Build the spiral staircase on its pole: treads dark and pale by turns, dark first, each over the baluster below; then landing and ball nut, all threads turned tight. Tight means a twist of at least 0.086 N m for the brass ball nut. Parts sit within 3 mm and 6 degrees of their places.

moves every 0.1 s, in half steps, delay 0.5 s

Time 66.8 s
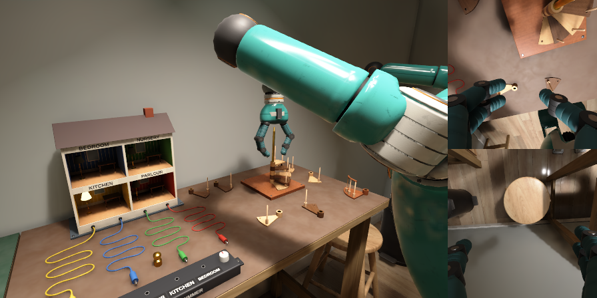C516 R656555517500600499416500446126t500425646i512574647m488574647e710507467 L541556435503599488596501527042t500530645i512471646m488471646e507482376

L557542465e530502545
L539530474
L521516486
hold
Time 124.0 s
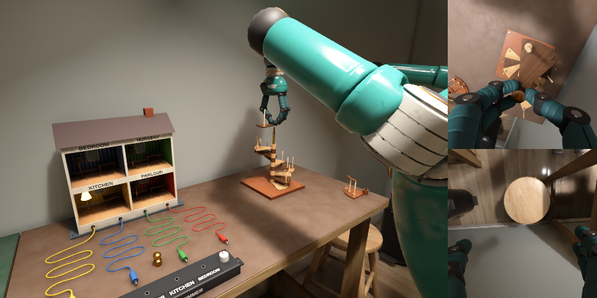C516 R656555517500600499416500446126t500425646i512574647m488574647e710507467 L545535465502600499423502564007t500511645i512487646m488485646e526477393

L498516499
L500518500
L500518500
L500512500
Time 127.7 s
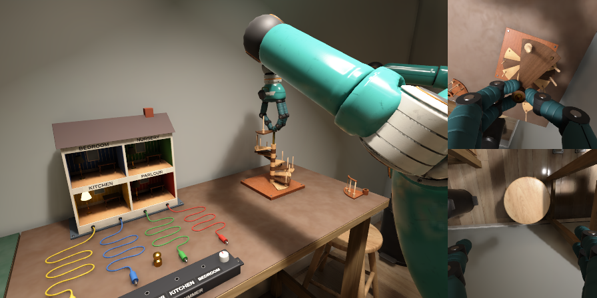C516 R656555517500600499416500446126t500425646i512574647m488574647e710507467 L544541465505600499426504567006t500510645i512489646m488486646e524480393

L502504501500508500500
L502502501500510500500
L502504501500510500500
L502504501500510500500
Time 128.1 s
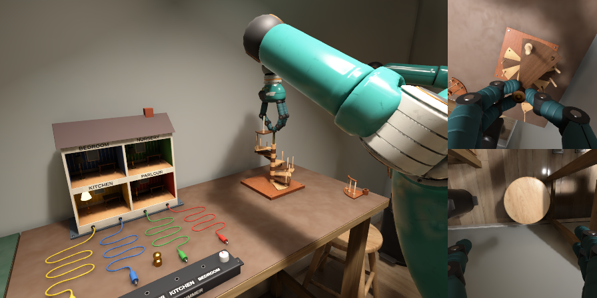C516 R656555517500600499416500446126t500425646i512574647m488574647e710507467 L544541465505600499424504565006t500510645i512489646m488486646e524480393

L502504501500510500500
L502502501500510500500
L502504501500510500500
hold
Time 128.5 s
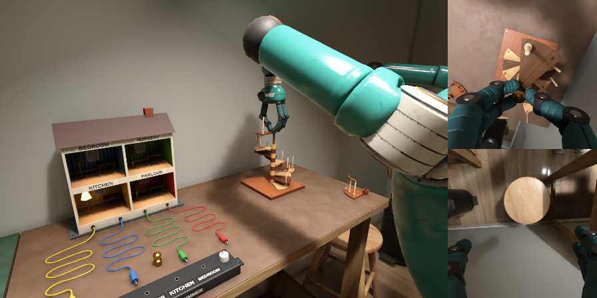C516 R656555517500600499416500446126t500425646i512574647m488574647e710507467 L544542465505600499428504569006t500511645i512489646m488486646e524480394

L502506499498500499500
hold
hold
L502498499
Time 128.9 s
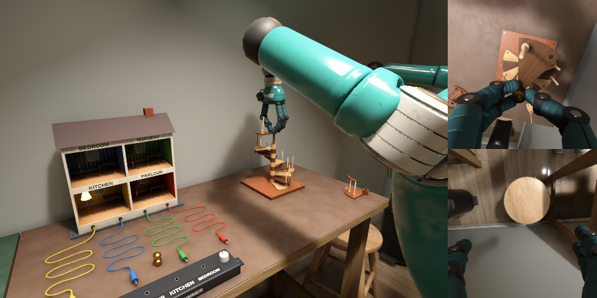C516 R656555517500600499416500446126t500425646i512574647m488574647e710507467 L544543466504600498433504574006t500511645i512489646m488486646e524481394

L502492499
L502488499500496500500
L501488498501492498500
L501492498501490498500
L502496501500490500500
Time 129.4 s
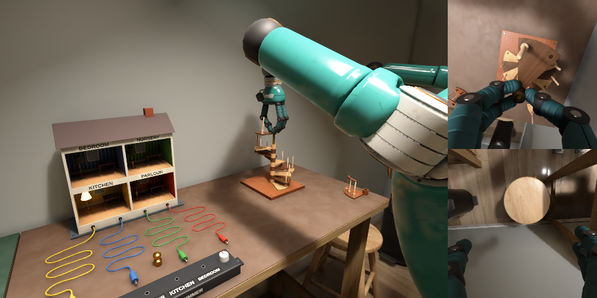C516 R656555517500600499416500446126t500425646i512574647m488574647e710507467 L544543466504600498434505575006t500511645i512489646m488486646e524481394

hold
L500500500
hold
hold
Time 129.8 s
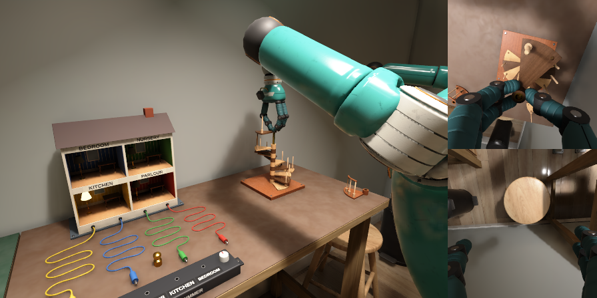C516 R656555517500600499416500446126t500425646i512574647m488574647e710507467 L544541465505600498432505573006t500511645i512489646m488486646e524481394

L500502500500496500500
L500504500500492500500
L501506498
L502506499
L502506501500504500500
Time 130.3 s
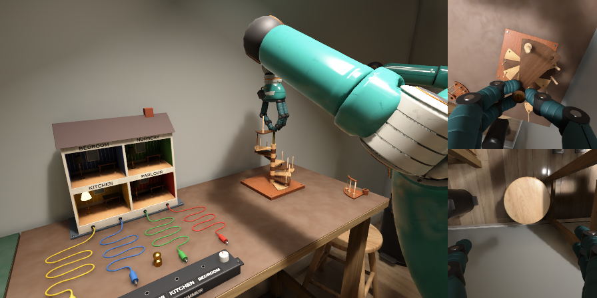C516 R656555517500600499416500446126t500425646i512574647m488574647e710507467 L545541465505600498428505570006t500511645i512489646m488486646e524480394

L502508501500508500500
L502508499500510500500
L502502499500510500500
L502502499500510500500
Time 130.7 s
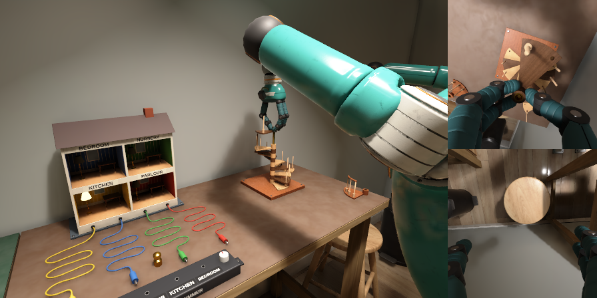C516 R656555517500600499416500446126t500425646i512574647m488574647e710507467 L544541465505600499426505567006t500511645i512489646m488486646e524480394

L502504499498510499500
L502504499498512499500
L502504499500510500500
L502504499
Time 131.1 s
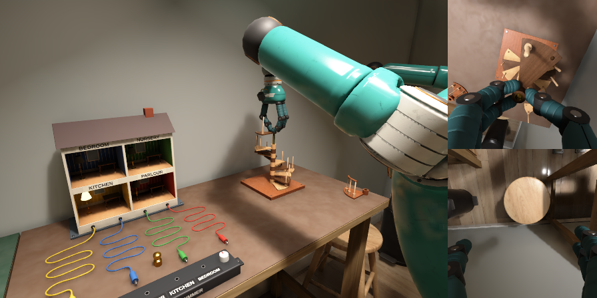C516 R656555517500600499416500446126t500425646i512574647m488574647e710507467 L544542465505600499429504570006t500511645i512489646m488486646e523481394

L502506499500500500500
hold
hold
L502496499
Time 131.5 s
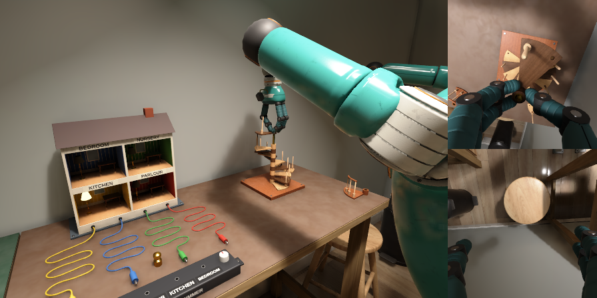C516 R656555517500600499416500446126t500425646i512574647m488574647e710507467 L544543465505600498435505576006t500511645i512489646m488486646e523482394

L502490499
L502486499501494498500
L502488499501488498500
L502492499500484500500e507488498
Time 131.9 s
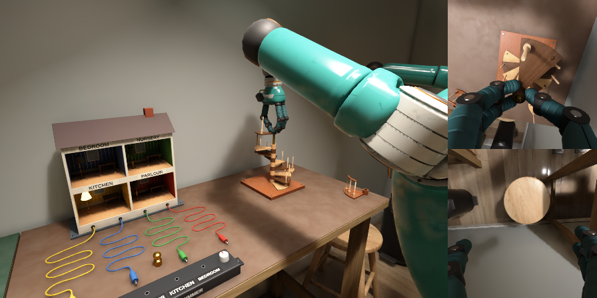C516 R656555517500600499416500446126t500425646i512574647m488574647e710507467 L544543466504600498436504576006t500511645i512489646m488486646e523482394

L502496499500486500500
L500500500500492500500
L500500500
hold
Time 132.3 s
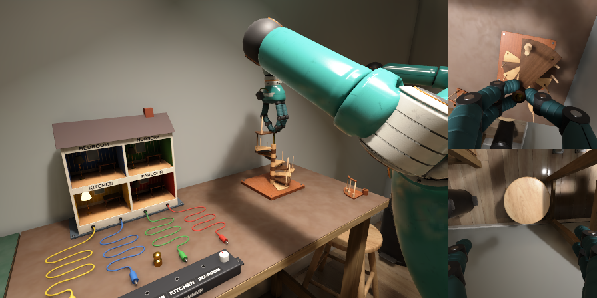C516 R656555517500600499416500446126t500425646i512574647m488574647e710507467 L544542465505600498434504575006t500511645i512489646m488486646e523481394

hold
L501502498500494500500
L501502498500488500500
L502504499
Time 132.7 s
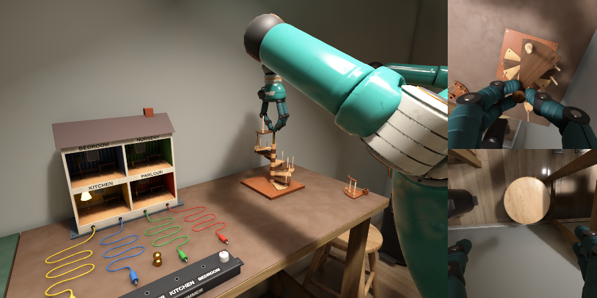C516 R656555517500600499416500446126t500425646i512574647m488574647e710507467 L545541465505600499428505569006t500511645i512489646m488486646e524480393

L502506501
L502508501500504500500
L502508499500508500500
L502508499498510499500
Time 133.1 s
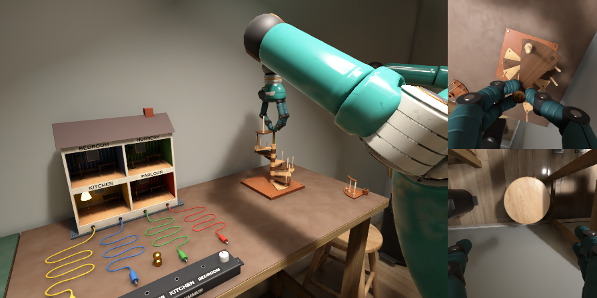C516 R656555517500600499416500446126t500425646i512574647m488574647e710507467 L545541465505600499425504567006t500511645i512489646m488486646e524480393

L502508499498512499500
L502508499498512499500
L502504499500510500500
L504504499500510500500
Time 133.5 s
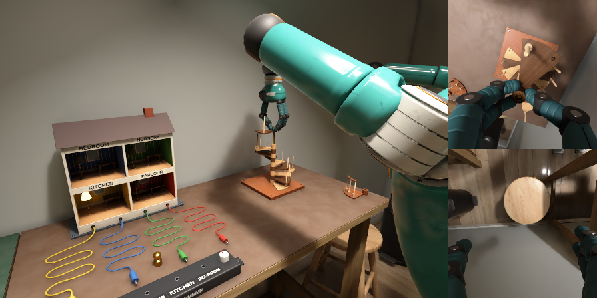C516 R656555517500600499416500446126t500425646i512574647m488574647e710507467 L545541465505600499425504566006t500511645i512489646m488486646e524480393

L502504499501510498500
L502506499
L502506499500500500500
hold
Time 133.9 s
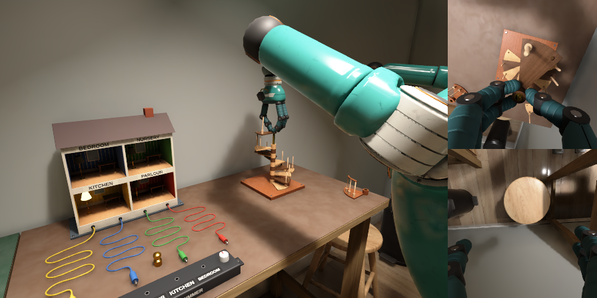C516 R656555517500600499416500446126t500425646i512574647m488574647e710507467 L544542465504600498430504572006t500511645i512489646m488486646e524480394

L502504499
hold
hold
L502496499t500486494i500508497m500514494
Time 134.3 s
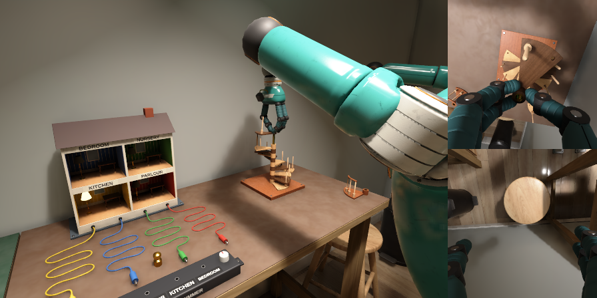C516 R656555517500600499416500446126t500425646i512574647m488574647e710507467 L544543465505600499434504575006t500511645i512489646m488486646e523481394

L503490497
L502488499499492498500
L502488499499486498500
L502494499500484500500
L502498499500484500500
L501500498500488500500
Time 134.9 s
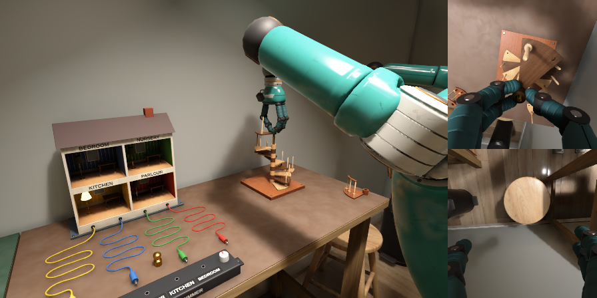C516 R656555517500600499416500446126t500425646i512574647m488574647e710507467 L545543465504600499433504574006t500511645i512489646m488486646e524481394

hold
hold
L500500500500504500500
L498500499500506500500
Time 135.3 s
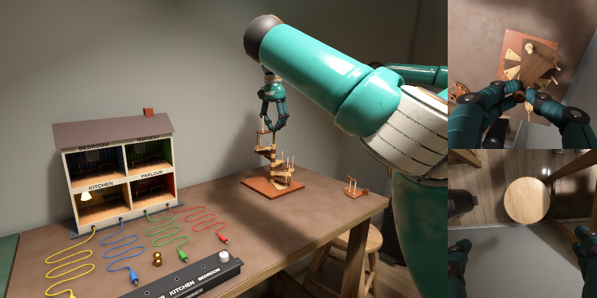C516 R656555517500600499416500446126t500425646i512574647m488574647e710507467 L545541465505600499427505569006t500511645i512489646m488487646e524480393

L496500499
hold
hold
L500500500
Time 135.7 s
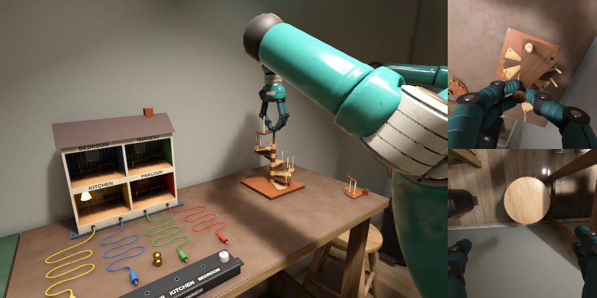C516 R656555517500600499416500446126t500425646i512574647m488574647e710507467 L545541465505600499424504565006t500511645i512489646m488487646e524480393

hold
hold
L501502498
L501504498500502500500
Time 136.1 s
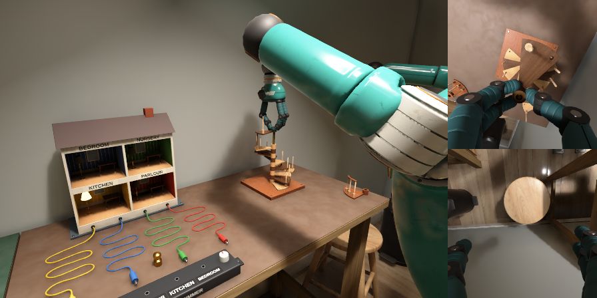C516 R656555517500600499416500446126t500425646i512574647m488574647e710507467 L544541465505600499426504567006t500511645i512489646m488486646e524480393

hold
L501506498500504500500
L501506498500506500500
L501506498498508499500
L501506498498510499500
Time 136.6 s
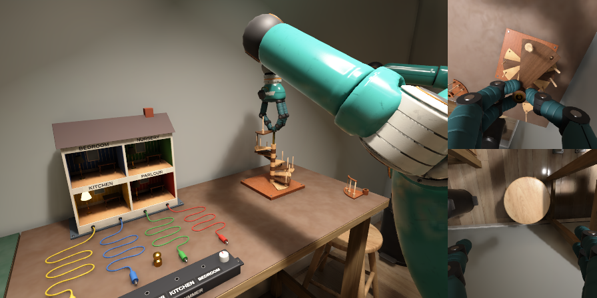C516 R656555517500600499416500446126t500425646i512574647m488574647e710507467 L544541465505600499426504567006t500511645i512489646m488487646e523480393

L501508498498510499500
L501508498500508500500
L501510498500508500500
L499508498498508499500
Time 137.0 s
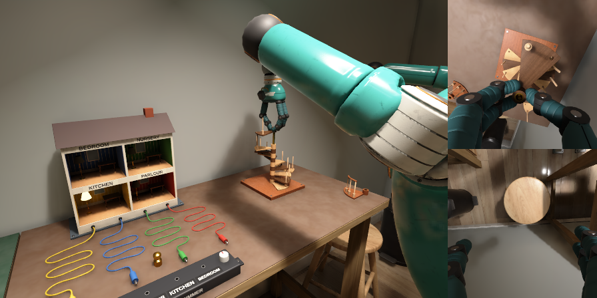C516 R656555517500600499416500446126t500425646i512574647m488574647e710507467 L544541465505600499428504569006t500511645i512489646m488487646e523480393

L499506498
L499506498
L499506498
hold
